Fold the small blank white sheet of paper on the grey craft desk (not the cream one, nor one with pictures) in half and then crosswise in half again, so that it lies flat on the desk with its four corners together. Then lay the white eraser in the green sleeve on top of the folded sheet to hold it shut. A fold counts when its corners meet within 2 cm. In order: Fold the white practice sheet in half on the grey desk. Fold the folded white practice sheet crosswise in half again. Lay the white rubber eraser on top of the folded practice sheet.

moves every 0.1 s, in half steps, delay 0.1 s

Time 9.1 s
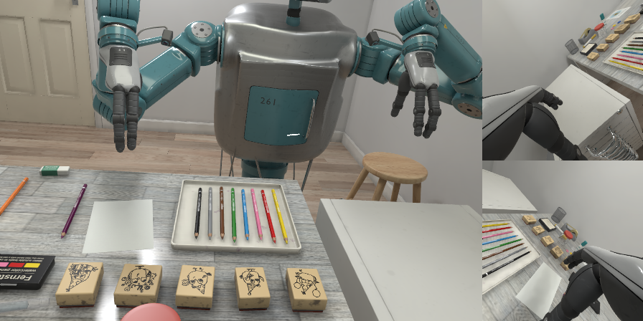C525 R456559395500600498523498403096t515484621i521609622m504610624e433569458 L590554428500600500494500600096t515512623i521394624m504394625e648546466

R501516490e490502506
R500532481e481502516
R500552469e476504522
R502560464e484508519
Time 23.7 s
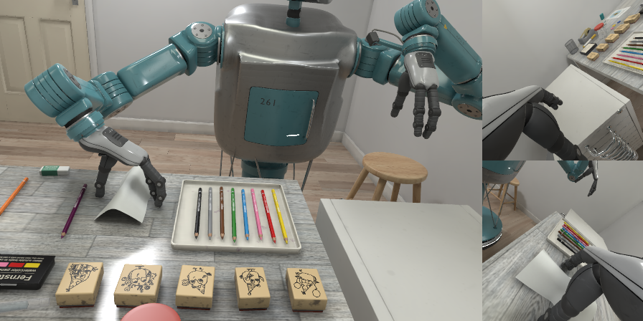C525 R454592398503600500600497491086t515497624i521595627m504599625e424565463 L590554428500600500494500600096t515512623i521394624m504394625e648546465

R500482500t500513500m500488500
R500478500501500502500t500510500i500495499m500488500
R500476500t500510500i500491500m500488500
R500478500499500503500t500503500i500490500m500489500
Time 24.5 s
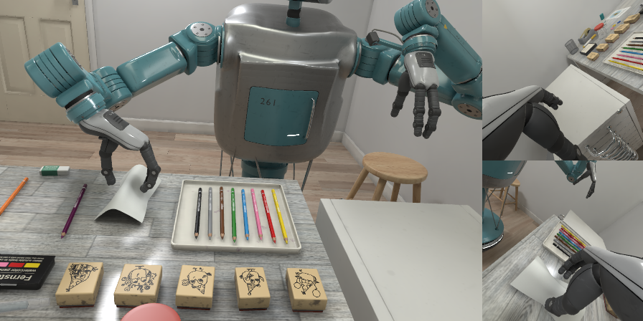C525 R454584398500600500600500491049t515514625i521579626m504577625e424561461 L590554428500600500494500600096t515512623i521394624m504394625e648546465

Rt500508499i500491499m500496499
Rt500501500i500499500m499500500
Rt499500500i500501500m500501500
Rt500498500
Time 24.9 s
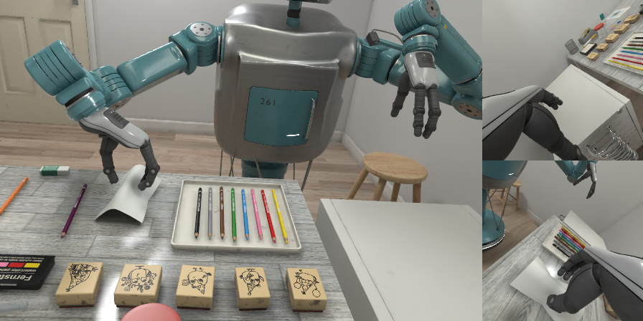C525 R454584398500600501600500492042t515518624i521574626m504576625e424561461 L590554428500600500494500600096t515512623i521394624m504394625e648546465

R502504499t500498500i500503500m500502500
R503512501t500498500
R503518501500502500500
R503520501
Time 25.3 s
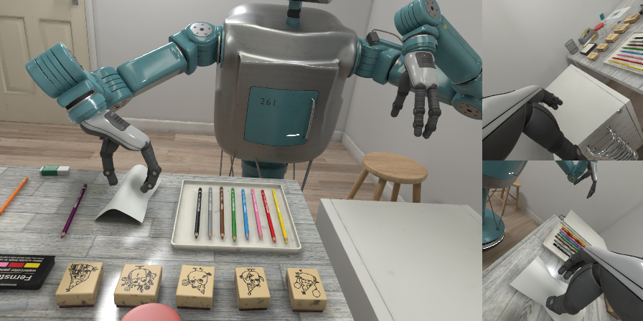C525 R455586398500600501600500491047t515516624i521578626m504578625e424562461 L590554428500600500494500600096t515512623i521394624m504394625e648546465

R504520500
R504518500
R502512499
hold
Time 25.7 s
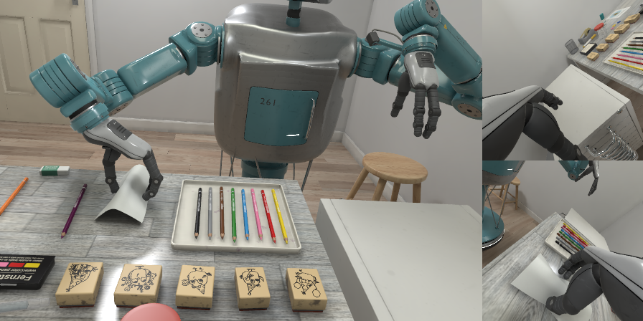C525 R455589398500600501600500491048t515516624i521578626m504578625e424564462 L590554428500600500494500600096t515512623i521394624m504394625e648546465

R500502500
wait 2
R502500499497500499500t500502500i500497500m500498500
Rt500506500i500494500m500495500
R500502500
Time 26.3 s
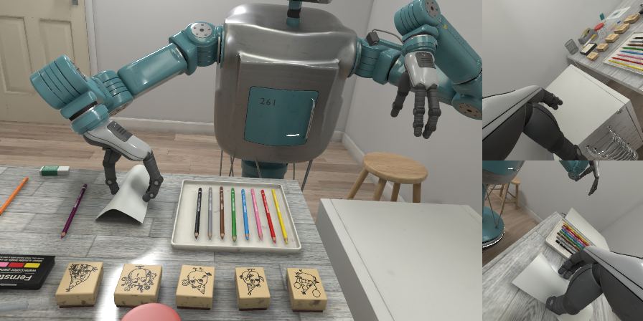C525 R455590398500600500600500491046t515516624i521577626m504577625e424564462 L590554428500600500494500600096t515512623i521394624m504394625e648546465

Rt500505500i500493500m500495500
Rt500504500i500493500m500495500
Rt500505500i500493500m500495500
R500500500i500493500m500495500
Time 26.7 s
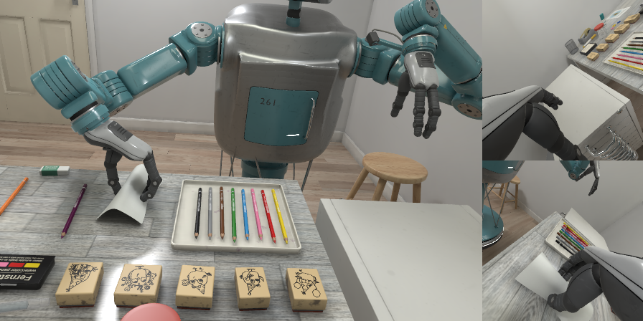C525 R455590398500600499600500491034t515521625i521569626m504571625e424564462 L590554428500600500494500600096t515512623i521394624m504394625e648546465

R500500500t500506500i500492499m500495500
R500500500t500506500i500492499m500495500
R500498500t500506499i500492499m500495500
Rt500507500m500495500
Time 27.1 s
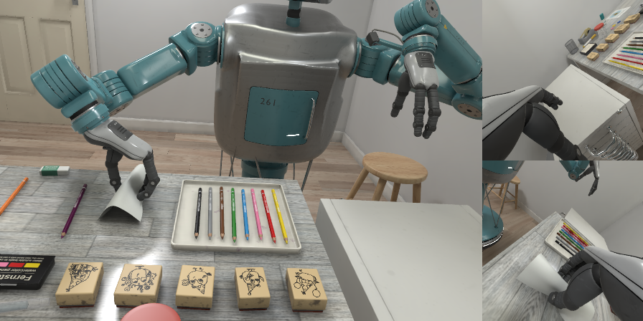C525 R455589398500600499600500491024t515525625i521563626m504565625e424564462 L590554428500600500494500600096t515512623i521394624m504394625e648546465

R499498498t500507500i500493500m500495500
R499498498i500494500m500495500
R500498500t500508499i500493499m500494499
R500498500t500509499i500491499m500494500
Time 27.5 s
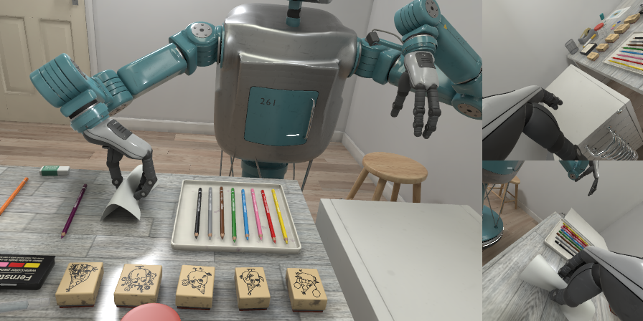C525 R455589397500600499600500491016t515529625i522558627m504561626e424564462 L590554428500600500494500600096t515512623i521394624m504394625e648546465

R500498500t500509499m500494500
R500498500t500503499i499492498m500494499
Ri499493498m500493499
Rm500493499
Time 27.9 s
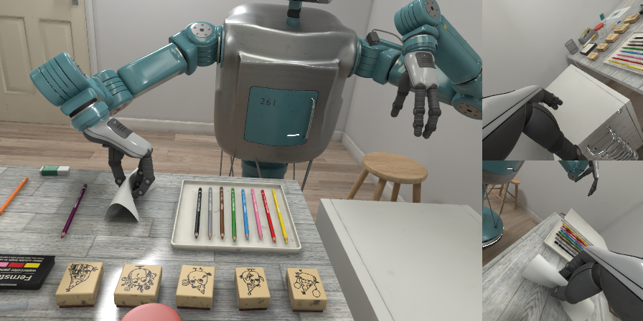C525 R455588397500600499600500491004t515533625i521550625m504555626e424564462 L590554428500600500494500600096t515512623i521394624m504394625e648546465

Rm500494499
Rt501504499m500498499
Rt501509498i499496498m500498498
Rt501513497i499493498m501497498
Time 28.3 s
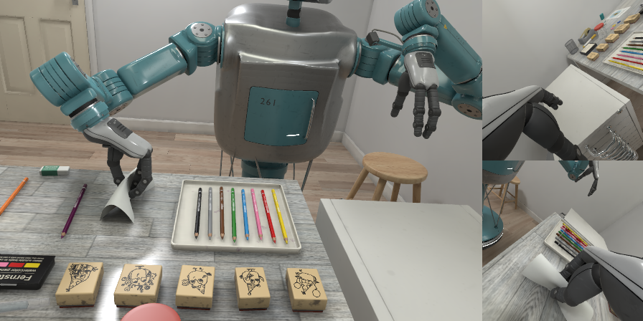C525 R455588397500600499600500491003t515532625i521549625m504551626e424564462 L590554428500600500494500600096t515512623i521394624m504394625e648546465

Rt501514497i499492497m501496498
hold
Rt501512496i499492497m500495498
Rt501513496
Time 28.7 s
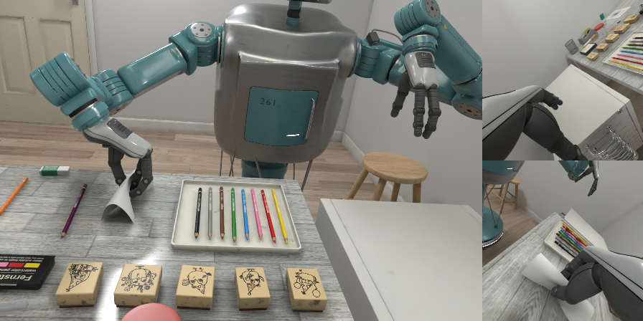C525 R455588397500600499600500491000t515535625i521548625m504551626e424564462 L590554428500600500494500600096t515512623i521394624m504394625e648546465

hold
Rm500495497
Rt501512496i499493497
Rt501504498i500502500m500503499
Rt500493500i501518503m500512500
Rt500487500i500523501m500517500
Rt500486500i500520500m500515499
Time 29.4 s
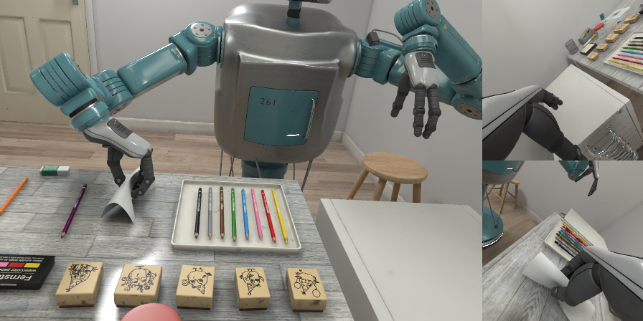C525 R455588397500600499600500491019t515528625i521562627m504562626e424564462 L590554428500600500494500600096t515512623i521394624m504394625e648546465

Rt500489499i499515497m500514498
Ri500505499m500509499
Rt500499500i500501500m500503501
Rt500502500m500498501
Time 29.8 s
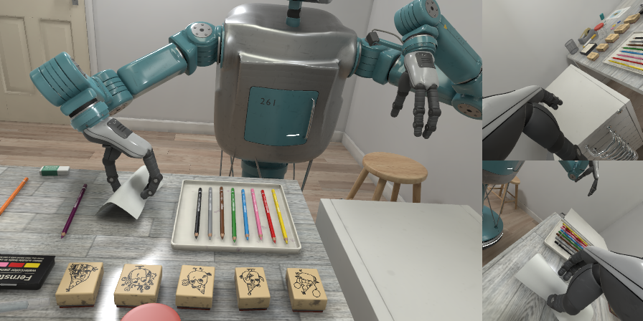C525 R455588397500600499600500491041t515518624i521574625m504575625e424564462 L590554428500600500494500600096t515512623i521394624m504394625e648546465

Ri500498500
Rt500502500
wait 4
R500498500
R498494501
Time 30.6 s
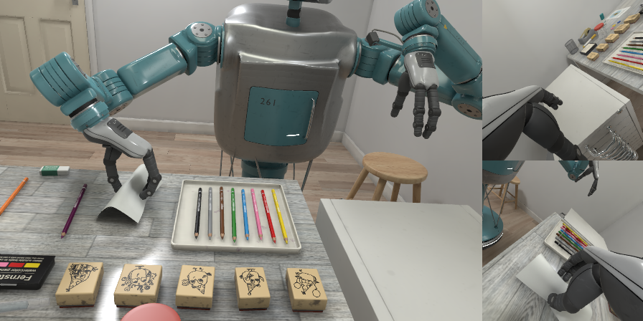C525 R455588397500600499600500491036t515521624i521572625m504572625e424564462 L590554428500600500494500600096t515512623i521394624m504394625e648546465

R498490501
R500490500
R500490500
R500490500
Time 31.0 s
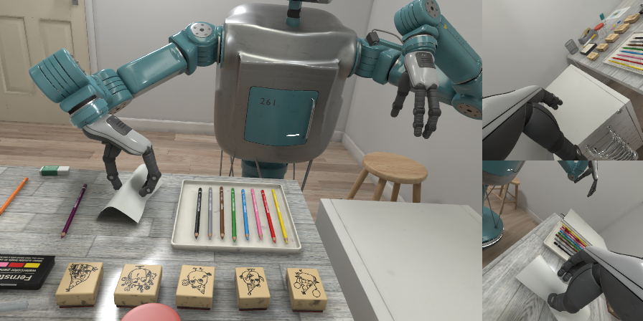C525 R455587398500600499600500491036t515521624i521572625m504572625e424563462 L590554428500600500494500600096t515512623i521394624m504394625e648546465

R500490500
R500494500
hold
hold
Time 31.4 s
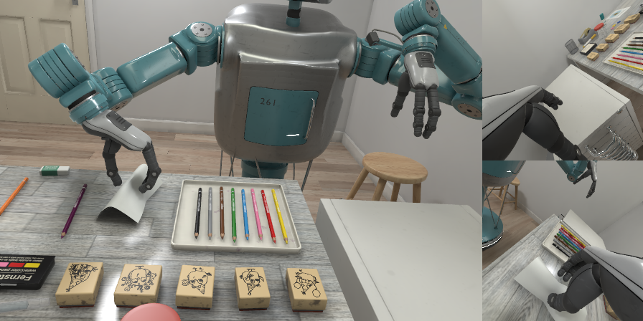C525 R455585398500600499600500491036t515521624i521572625m504572625e424562461 L590554428500600500494500600096t515512623i521394624m504394625e648546465

R503504501
R504508500502502499500
R504508500
hold
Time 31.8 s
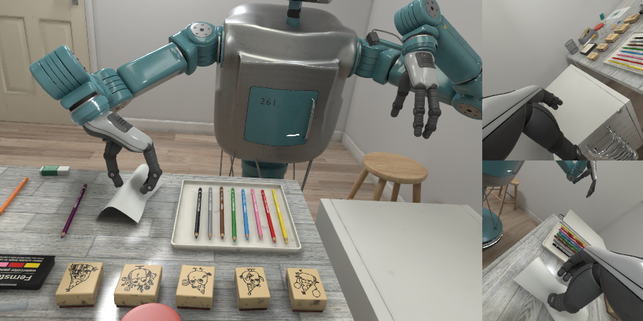C525 R456586398500600500599500490036t515521624i521572625m504572625e424563461 L590554428500600500494500600096t515512623i521394624m504394625e648546465

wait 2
Rt500504500i500495500m500495500
R499502498
R499504498i500495500m500495500
Rt500503500i500495500m500495500
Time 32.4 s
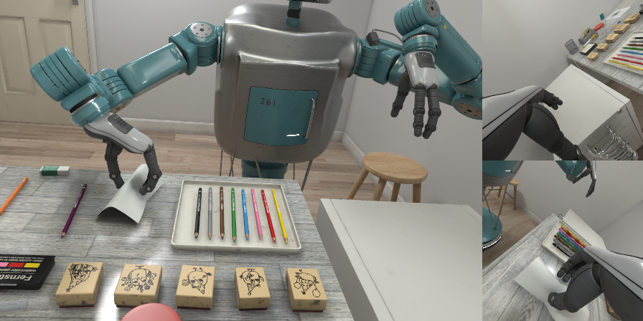C525 R456586397500600500600500490029t516524624i521568625m504568625e424563461 L590554428500600500494500600096t515512623i521394624m504394625e648546465

Rt500503500i500495500m500495500
R500498500t500503500i500495500m500495500
Rt500503500i500495500m500495500
R500496500t499504500i500495500m500495500
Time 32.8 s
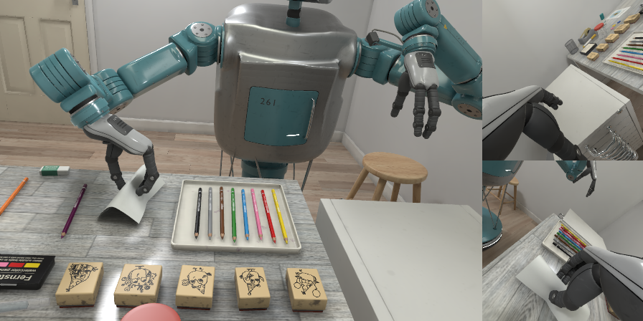C525 R456586397500600500600500490021t516527624i521563625m504563625e424563461 L590554428500600500494500600096t515512623i521394624m504394625e648546465

Ri500494500m500495500
Rt500505500i500494500m500494500
R500498500t500506500i500493500m500494500
Ri500493499m500494499
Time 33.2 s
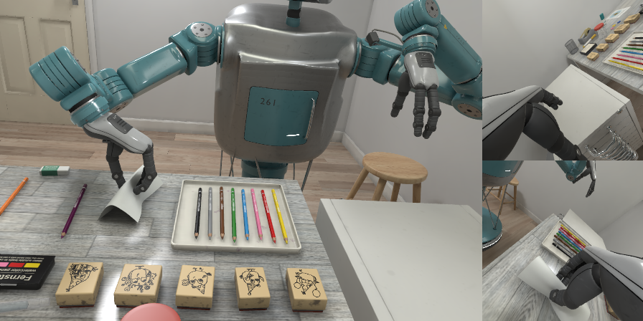C525 R456586397500600500600500490015t515528625i521558626m504558626e424563461 L590554428500600500494500600096t515512623i521394624m504394625e648546465

R500498500t500503499i500492499m500493499
R500498500i500492498m500493499
R500498500i500492498m500493499
R500498500t500506499i500496499m501498499
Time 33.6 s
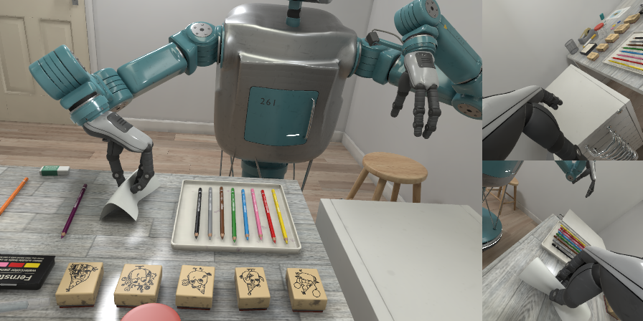C525 R456585397500600500599500490010t515527625i521552626m504552626e424562461 L590554428500600500494500600096t515512623i521394624m504394625e648546465

R500498500t501510498i499495498m501498498
R500496500t501515497i499493497m501497497
Rt501515496i499491496m500495497
R500496500i499493497m500496498
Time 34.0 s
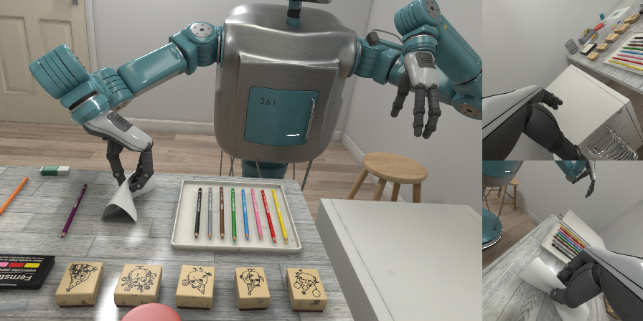C525 R456585397500600500599500490003t515532624i521549625m504551625e424562461 L590554428500600500494500600096t515512623i521394624m504394625e648546465

hold
R500498500
hold
hold
R500486500500502496500
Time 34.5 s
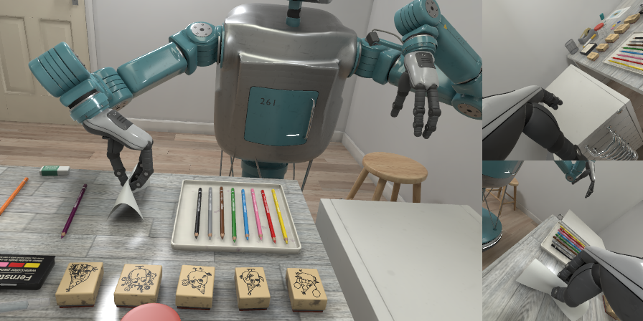C525 R456584397500600500600500490001t514533624i521548625m504551625e424562461 L590554428500600500494500600096t515512623i521394624m504394625e648546465

R500476500497502488500
R500480500497500476500
R500492500497500467500
R503500501496500463500
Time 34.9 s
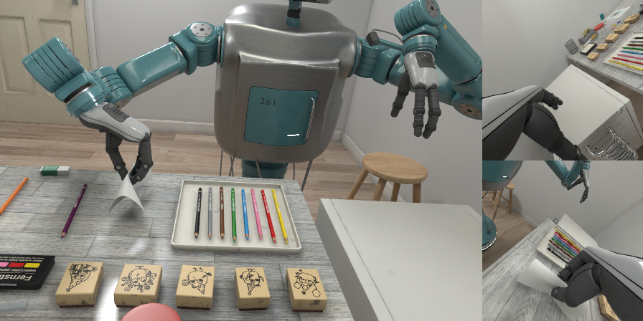C525 R456581397512599499599488490001t514533624i521548625m504551625e424563462 L590554428500600500494500600096t515512623i521394624m504394625e648546465

R503502501495500464500
R504504500496500465500
R504506500497500464500
R505506501496500463500
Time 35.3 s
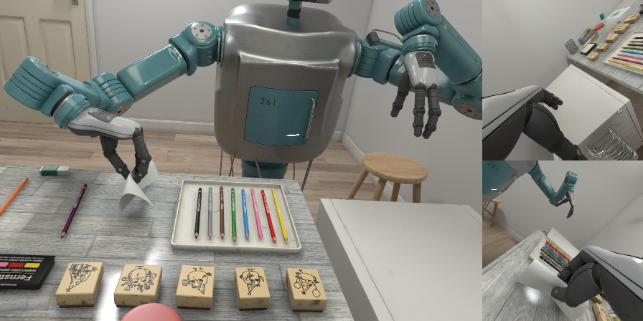C525 R458581397538593496592462490001t514533624i521548625m504551625e424568464 L590554428500600500494500600096t515512623i521394624m504394625e648546465

R503506501496500463500
R498510501496500465500
R489516502497500467500
R474522504497500472500
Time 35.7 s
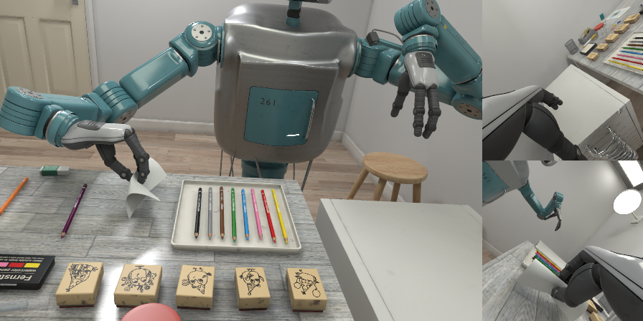C525 R459582397560580493579439491001t514533624i521548625m504551625e427573466 L590554428500600500494500600096t515512623i521394624m504394625e648546465

R463528504498500480500
R463528504499500491500
R470522504
R480516502500500500500
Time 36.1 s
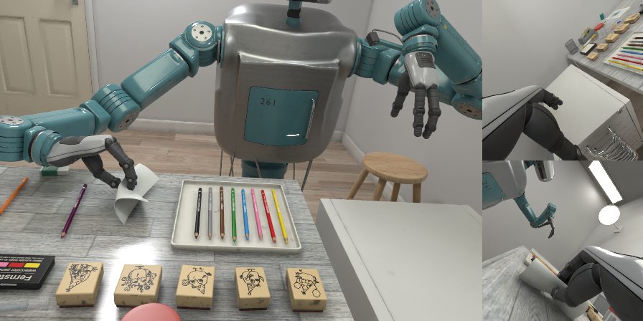C525 R452587398570571492571430492001t514533624i521548625m504551625e427572464 L590554428500600500494500600096t515512623i521394624m504394625e648546465

R487510501
hold
hold
hold
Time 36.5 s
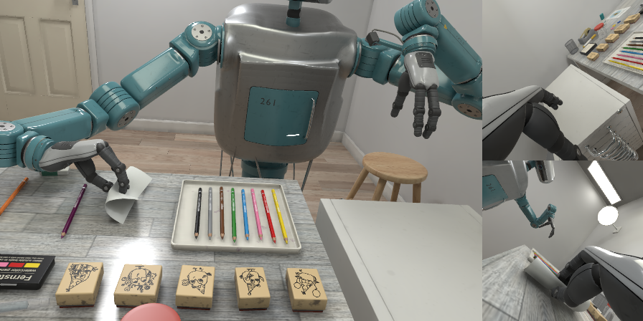C525 R450588398570571492570430492001t514533624i521548625m504551625e427571464 L590554428500600500494500600096t515512623i521394624m504394625e648546465

Rt501508498i500497499m500499499
R497502499500498500500t501501499i501507501m500508500
Rt501492500i500517501m500516500
R496502500t501490501i500520501m500513500
R494502501t500489500i500519499m500516500
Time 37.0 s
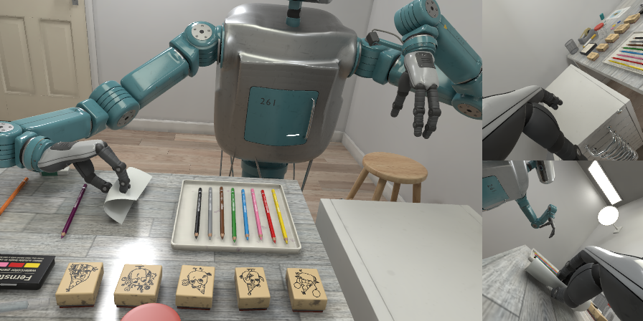C525 R450589398570571493571429493016t515529624i521559626m504561625e428570463 L590554428500600500494500600096t515512623i521394624m504394625e648546465

R491500501t500494500i500511499m500512500
R488500500t500494500i500504499m500506500
R484498500m500500501
R480494502t499494501i500499501
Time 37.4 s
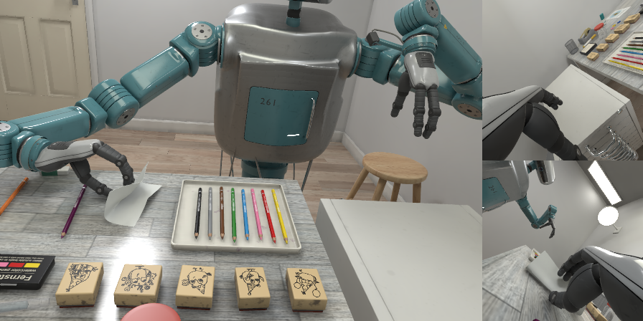C525 R448589398570571493570429493034t516524624i521573625m504574625e427568462 L590554428500600500494500600096t515512623i521394624m504394625e648546465

R479490503m500498500
R480488502
R482484501t500500501i500499500
R487478501501500506500t500502500
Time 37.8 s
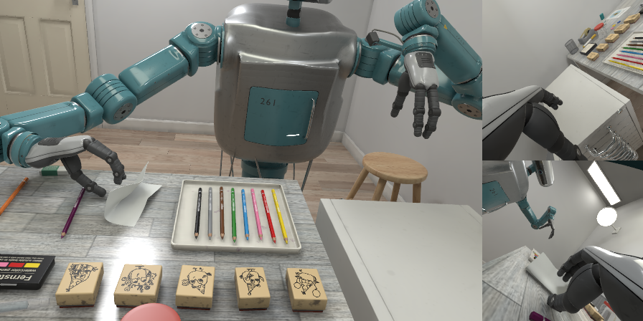C525 R443587399570571493571430493037t515519625i521572626m504571625e427564460 L590554428500600500494500600096t515512623i521394624m504394625e648546465

R493472500501500513500t500503500
R496462500503502521500
R498454501506506526500
R503464501509516523500e467504538
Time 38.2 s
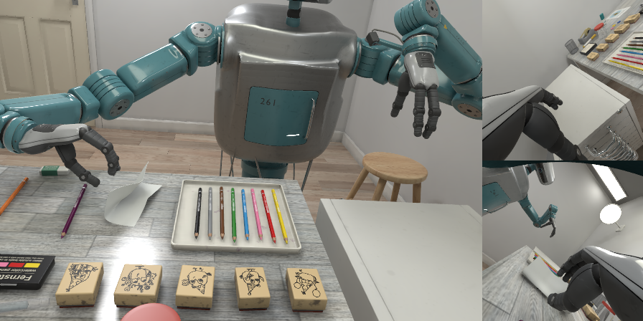C525 R441580399562579494578438491035t515522625i521571626m504571625e423563463 L590554428500600500494500600096t515512623i521394624m504394625e648546465

R507482500509526515500
R510494501511532510500
R512496500512534509500
R512498500512536509500
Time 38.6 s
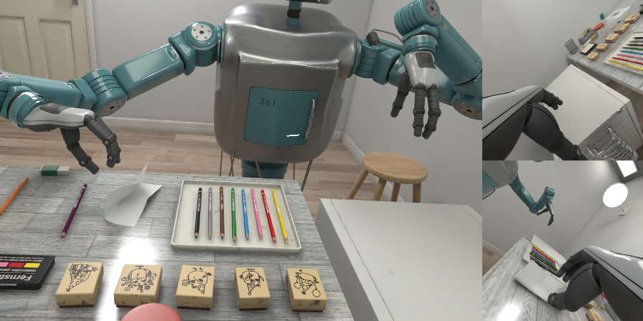C525 R443577399550586490581449471034t515522625i521571626m504571625e416567473 L590554428500600500494500600096t515512623i521394624m504394625e648546465

R512498500510536508500
R510498501510534508500
R512498500512534509500
R512498500512534509500
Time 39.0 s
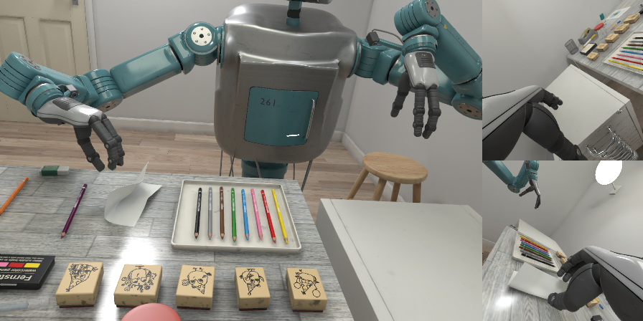C525 R445576399541590485574458448034t515522625i521571626m504571625e411567483 L590554428500600500494500600096t515512623i521394624m504394625e648546465

R512498500511534507500
R512498500510536508500
R511498498511536510500
R512498497512534509500
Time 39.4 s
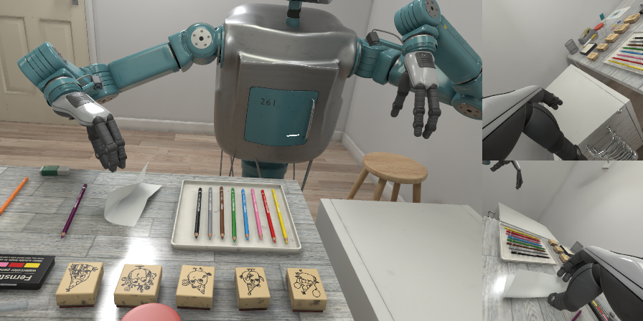C525 R447576399530594484561468427034t515522625i521571626m504571625e407563489 L590554428500600500494500600096t515512623i521394624m504394625e648546465

R512498497512534509500
R513498499511534507500
R512498500511534507500
R511498498512534509500
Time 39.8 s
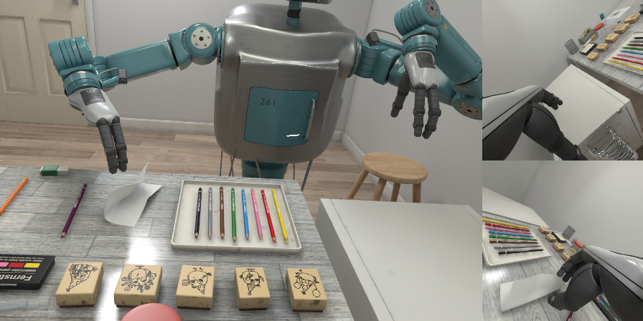C525 R449576399521597486543478412034t515522625i521571626m504571625e406559489 L590554428500600500494500600096t515512623i521394624m504394625e648546465

R511498498511536510500
R512498497511536510500
R512498497512534509500
R512500497512534509500
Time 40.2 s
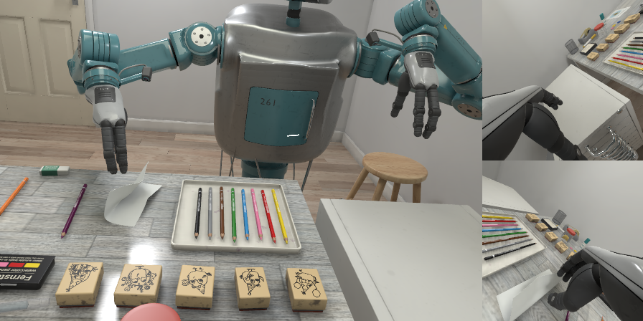C525 R451576398510599490520488403034t515522625i521571626m504571625e408559484 L590554428500600500494500600096t515512623i521394624m504394625e648546465

R511500498512534509500
R511498498510532508500
R508498498509526507500
R506498499506518506500
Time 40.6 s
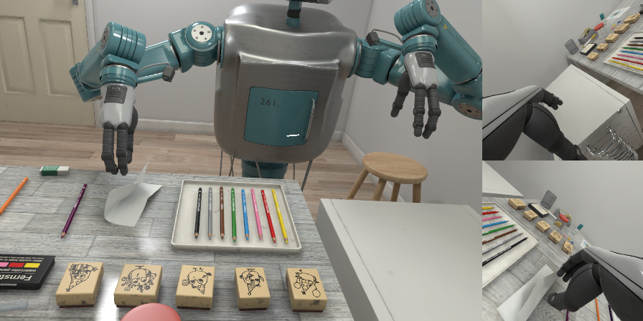C525 R452576398503600496500496400034t515522625i521571626m504571625e411560477 L590554428500600500494500600096t515512623i521394624m504394625e648546465

R504498500505512504500
hold
R500500500500502500500
hold
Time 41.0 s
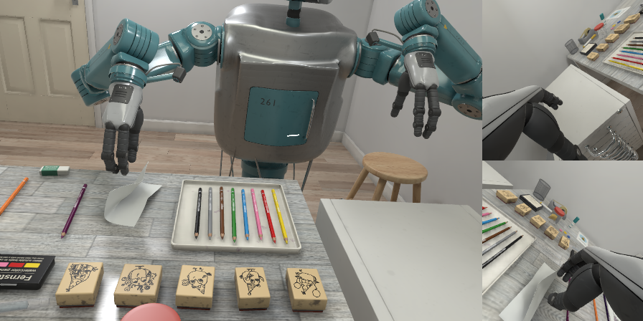C525 R453575398500600499490499401034t515522625i521571626m504571625e414561473 L590554428500600500494500600096t515512623i521394624m504394625e648546465

hold
R506508499501502502500t500504500i500496500m500498500
R512516497503504501500t500509500i500491500m500492500
R519518496t500513500i500487500m500488500
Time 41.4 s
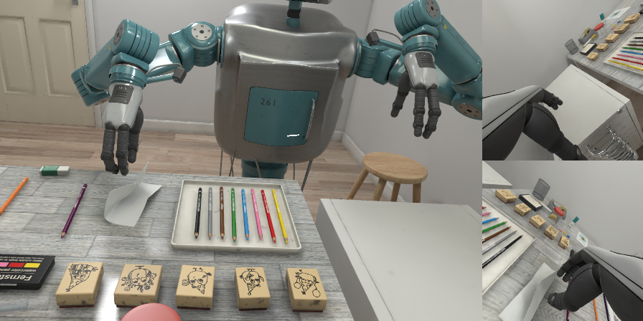C525 R454576398500600499489499401031t515524625i521569626m504570625e415562472 L590554428500600500494500600096t515512623i521394624m504394625e648546465

R517518497502502499500t500511500i500494500m500489500
R509522499t500505500i500494500m500495500
R503526501t500502499i500496499
R500526500t501506498i500493498m500499499
